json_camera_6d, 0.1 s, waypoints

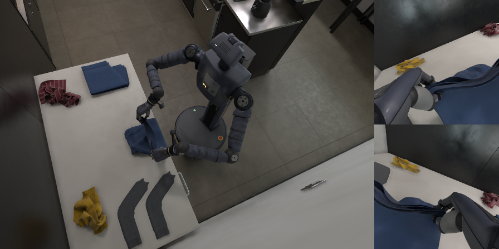R -283 -21 1449, -10 72 69, -89 25 -39, 0, tips 17 50 120, 24 60 126, 5 57 126, -13 52 122, -27 53 109. L -198 171 1373, -37 13 92, 89 -24 39, 0, tips 17 -44 122, 22 -59 126, 4 -58 125, -13 -52 122, -27 -54 109. Base. Camera 2252, 11 -41 -90
{"right": {"position": [-0.283, -0.021, 1.449], "rotation": [0.451, 0.647, -0.615, -0.887, 0.248, -0.390], "gripper": 0.000, "thumb": [0.017, 0.050, 0.120], "index": [0.024, 0.060, 0.126], "middle": [0.005, 0.057, 0.126], "ring": [-0.013, 0.052, 0.122], "little": [-0.027, 0.053, 0.109]}, "left": {"position": [-0.198, 0.171, 1.373], "rotation": [-0.275, -0.961, 0.032, 0.889, -0.241, 0.388], "gripper": 0.000, "thumb": [0.017, -0.044, 0.122], "index": [0.022, -0.059, 0.126], "middle": [0.004, -0.058, 0.125], "ring": [-0.013, -0.052, 0.122], "little": [-0.027, -0.054, 0.109]}, "base": [0.000, 0.000, 0.000]}

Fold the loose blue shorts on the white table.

{"right": {"position": [-0.293, -0.015, 1.454], "rotation": [0.456, 0.644, -0.614, -0.883, 0.241, -0.403], "gripper": 0.000, "thumb": [0.021, 0.079, 0.101], "index": [0.019, 0.036, 0.115], "middle": [0.004, 0.045, 0.120], "ring": [-0.013, 0.052, 0.122], "little": [-0.027, 0.053, 0.109]}, "left": {"position": [-0.207, 0.178, 1.378], "rotation": [-0.275, -0.961, 0.034, 0.884, -0.239, 0.402], "gripper": 0.000, "thumb": [0.021, -0.078, 0.101], "index": [0.019, -0.033, 0.113], "middle": [0.005, -0.047, 0.119], "ring": [-0.013, -0.051, 0.122], "little": [-0.027, -0.054, 0.109]}, "base": [0.000, 0.000, 0.000]}
